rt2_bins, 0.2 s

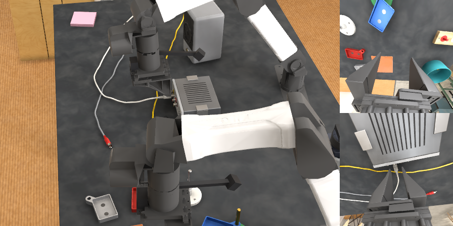R 422 -214 59, -6 1 -100, -13 99 2, 28. L 399 291 115, 0 0 -100, -2 100 0, 75. Camera 459 974 1023, -3 -75 -66, -100 3 1

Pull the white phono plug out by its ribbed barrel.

0 128 128 128 128 128 129 160 128 128 128 128 128 128 0
